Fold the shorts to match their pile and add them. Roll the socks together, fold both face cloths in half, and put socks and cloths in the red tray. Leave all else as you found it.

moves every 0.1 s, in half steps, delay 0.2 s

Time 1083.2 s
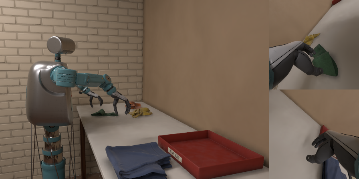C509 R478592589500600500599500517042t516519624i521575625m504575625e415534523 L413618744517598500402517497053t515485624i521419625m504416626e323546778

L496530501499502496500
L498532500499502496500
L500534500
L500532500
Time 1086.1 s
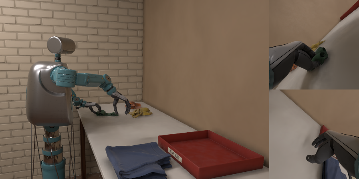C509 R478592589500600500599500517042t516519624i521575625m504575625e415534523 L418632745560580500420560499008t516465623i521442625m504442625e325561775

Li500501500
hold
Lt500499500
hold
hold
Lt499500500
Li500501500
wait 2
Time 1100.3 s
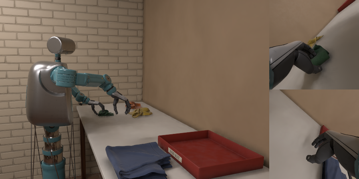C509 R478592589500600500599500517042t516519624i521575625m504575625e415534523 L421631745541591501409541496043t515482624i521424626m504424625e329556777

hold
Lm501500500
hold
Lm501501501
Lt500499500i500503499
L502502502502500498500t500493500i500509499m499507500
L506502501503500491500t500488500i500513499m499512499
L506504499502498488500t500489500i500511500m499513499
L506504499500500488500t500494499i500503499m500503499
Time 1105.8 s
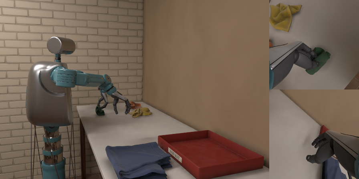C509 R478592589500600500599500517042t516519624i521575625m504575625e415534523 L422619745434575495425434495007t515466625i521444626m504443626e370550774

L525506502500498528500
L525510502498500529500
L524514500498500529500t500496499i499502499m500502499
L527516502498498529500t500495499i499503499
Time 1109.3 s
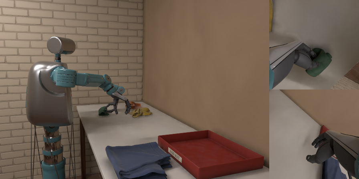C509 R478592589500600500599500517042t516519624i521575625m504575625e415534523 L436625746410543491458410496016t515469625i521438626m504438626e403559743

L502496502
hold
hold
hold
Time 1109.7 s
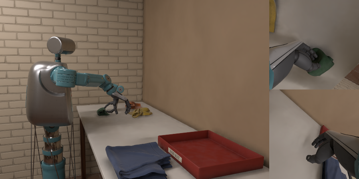C509 R478592589500600500599500517042t516519624i521575625m504575625e415534523 L437625746411545491455411496024t515473625i521434626m504433625e402558745

hold
hold
hold
hold
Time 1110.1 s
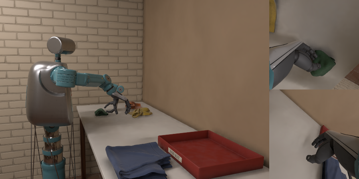C509 R478592589500600500599500517042t516519624i521575625m504575625e415534523 L437625746411545491455411496024t515473625i521434626m504433625e402558745

hold
hold
hold
hold
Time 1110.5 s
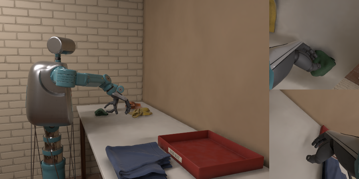C509 R478592589500600500599500517042t516519624i521575625m504575625e415534523 L437625746411545491455411496024t515473625i521434626m504433625e402558745

L516492500502500486500
L533484501504500471500t500506500i500494500m500494500
L531476502503500467500t500508500i500492500m500492500e471466549
L520474499503500467500
L506470499503500467500
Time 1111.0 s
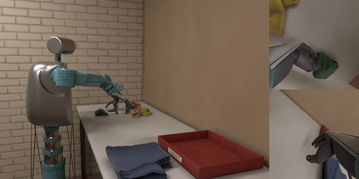C509 R478592589500600500599500517042t516519624i521575625m504575625e415534523 L442622746419559493442419494033t515477625i521429626m504429625e398554752

L498464500501500467500
L492458501501500467500
L492454499503500465500
L490456498503500467500
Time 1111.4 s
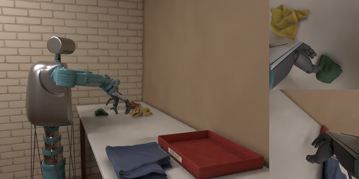C509 R478592589500600500599500517042t516519624i521575625m504575625e415534523 L442614746438579494422438492040t515480625i521426626m504426625e386548764

L488458498501500467500
L484468498501500467500
L482474499501500467500
L473480498503502469500
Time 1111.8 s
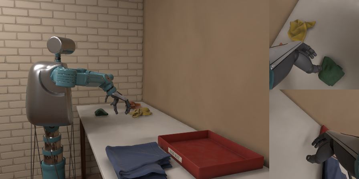C509 R478592589500600500599500517042t516519624i521575625m504575625e415534523 L441607746457590496410457491040t515480625i521426626m504426625e372544773

L465484497503502469500
L455488499501502467500
L445490498501502467500
L439492497501500467500
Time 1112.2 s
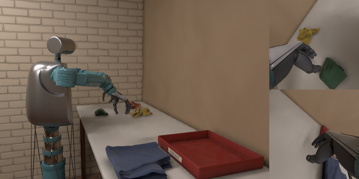C509 R478592589500600500599500517042t516519624i521575625m504575625e415534523 L435604746480598498402480492040t515480625i521426626m504426625e356544779

L441494495502500469500
L461498496501502482500
L486500498
hold
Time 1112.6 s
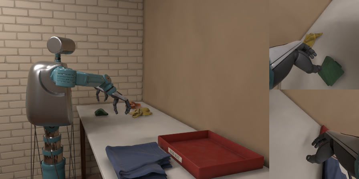C509 R478592589500600500599500517042t516519624i521575625m504575625e415534523 L424602745501600500400501492040t515480625i521426626m504426625e337544780

hold
R517500536500490500500t500502500i500497500m500497500 L521496493500502502500t500495500i500504500m500503500
R537502569500482500500t500504500i500495500m500495500 L542492486500506500500t500494500i500506500m500505500e549498501
R547504584500478500500m500495500 L556494484500508500500m500505500
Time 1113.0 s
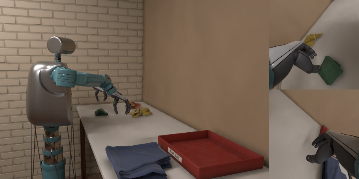C509 R479592591501600500598499519041t516519624i521575625m504575625e417536524 L425602745500600500400500493038t515480625i521426626m504426625e338544780

R543504585500478500500t499504500i500495500m500495500 L554494484500508502500t501496499i500503499m500501499
R537504583500478500500i500495500m500495500 L550494482500508500500t500499500i500501500m500502500
R535504584500476500500t500503500 L552494482500508500500
R531506584500476500500t500503500 L552496482500506500500t500501500
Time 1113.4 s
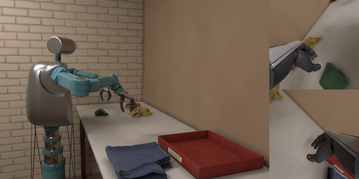C509 R489593609500600500594500535030t515523624i521568625m504568625e433548535 L437601741500600500400500499028t515474624i521432625m504430625e351544779

R529506583500478500500t500501500 L552496482500506500500
R522506582500478498500t500504499i500497499m500498499 L550498482500508500500
R518506582502476498500t500501500i501500500m499500500e539516559 L550498482500508500500
R516510581502472500500t500502500i500498500m500499500 L550500482500506500500
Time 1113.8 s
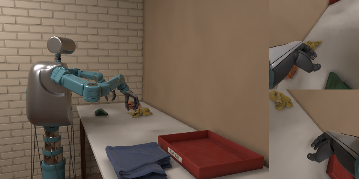C509 R495594627500600499586501551025t515526624i521566625m504566625e444556549 L448600737499600500400499504028t515475624i521432626m504432625e362545777

R516508581500468500500t501506499i500496499m500498499 L550500482500506498500
R512510581500466500500t500500501i500501500m500501500 L550502484500506498500
R510512581502466500500t500499501 L550502484500506500500
R508514582502468500500m500502501 L550504482500506500500
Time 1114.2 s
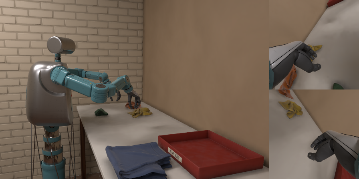C509 R498596645500600499573501569019t516530624i521563624m504565624e451558562 L459600733499600500400499509028t515475624i521432626m504432625e372546773

R506514580502468500500 L550504482500506500500
R502514581500466498500 L550506484500506498500e541498476
R500514581500466498500 L550506482500506498500
R496516581500466500500 L548506483502506500500
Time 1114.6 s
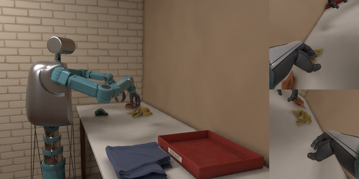C509 R499599662500600500553500584024t515527625i521566625m504567625e456561577 L469601730499600500401499514028t515475624i521432626m504432625e382546768

R495516576502468500500 L544508483500506500500
R497510547502480500500 L529506492
R498504516
L500498500
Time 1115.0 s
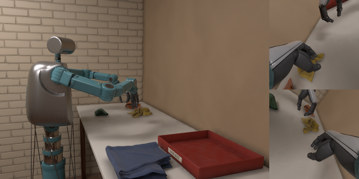C509 R498602677500600500534500594024t515527625i521566625m504567625e457561591 L478603727499600500402499517028t515475624i521432626m504432625e389547762

hold
L500500500
hold
B501504499
B502514497
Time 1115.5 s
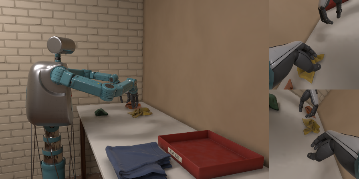C509 R498602677500600500534500594024t515527625i521566625m504567625e457562591 L478602727499600500402499517028t515475624i521432626m504432625e389547762

B504528495
B506542493
B507551491
B508556489
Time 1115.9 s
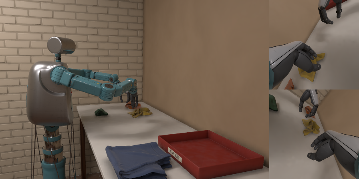C509 R497602683500600501535500594024t515527625i521566625m504567625e454562601 L477602733499600500402499518028t515475624i521432626m504432625e389547773

B509556489
B508552490
B506543492
B505531494
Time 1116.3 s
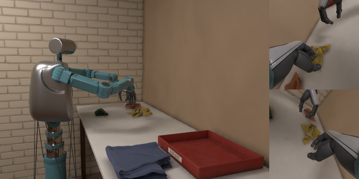C509 R492602706500600500539500592024t515527625i521566625m504567625e447562622 L474603756499600500402499522028t515475624i521432626m504432625e387547796

B503517497
hold
hold
hold
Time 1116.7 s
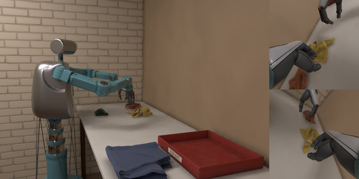C509 R491602713500600500540500592024t515527625i521566625m504567625e445561630 L474603764499600499403499523028t515475624i521432626m504432625e387547804

hold
hold
hold
hold
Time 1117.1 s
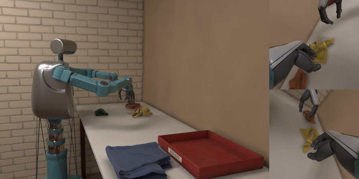C509 R491602712500600500540500592024t515527625i521566625m504567625e445562629 L474602763499600500403499523028t515475624i521432626m504432625e387547804

R512516510500504500500 L516516500500502500500
R522534523500508500500 L530534500500504500500
R526544526500508500500 L536544497500504500500
R524544523500508498500 L534544497500504500500
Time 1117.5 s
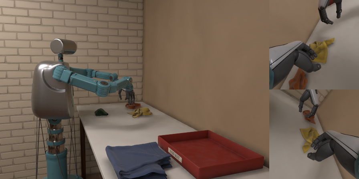C509 R492605714500600500542500591024t515527625i521566625m504567625e444563633 L476605763499600500403499524028t515475624i521432626m504432625e389549801

R519544521500510498500 L530542498500506498500
R518544524500510500500 L528544496500506498500
R517546522500510500500 L526546498502504498500
R515546520500508498500 L524548498502504500500
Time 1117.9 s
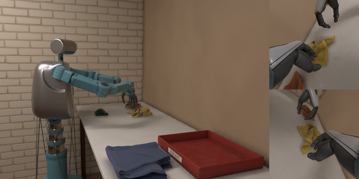C509 R497614719500600500548500588024t515527625i521566625m504567625e443565641 L483614763499600499404500528028t515475624i521432626m504432625e394554794

R511548519500508498500 L520546497500504500500
R509548519500508498500 L518548497500506498500
R509550517500508500500 L516550500500506498500
R506546515500508500500 L514548498500504500500
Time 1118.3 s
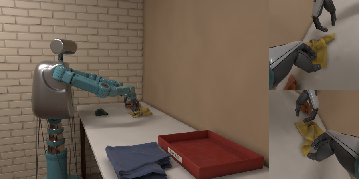C509 R500624723500600500553500585024t515527625i521566625m504567625e441568650 L487624762499600500405500531028t515475624i521432626m504432625e397560786

R503530510 L508530497
hold
hold
hold
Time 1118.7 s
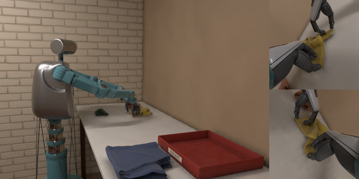C509 R501632726500600500557500582024t515527625i521566625m504567625e439569656 L490632762500600500406500533028t515475624i521432626m504432625e399564780

hold
hold
hold
L502498500
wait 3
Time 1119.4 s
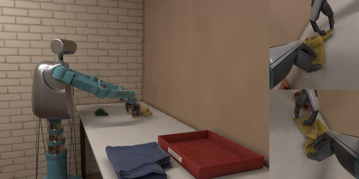C509 R501632726500600500556500583024t515527625i521566625m504567625e439569656 L490632762500600500406500533028t515475624i521432626m504432625e400564779

hold
R500502500 L500502500
R500504500 L500504500
R500506500 L500506500
R500508500 L500506500
R500508500 L500506500
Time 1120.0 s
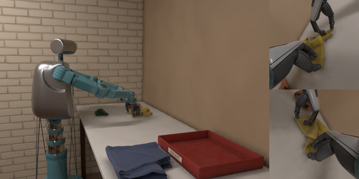C509 R501632726500600500557500582024t515527625i521566625m504567625e439569656 L490632762500600500406500533028t515475624i521432626m504432625e400564779

R500508500 L500506500
R500508500 L500506500
L500508500
R498506498
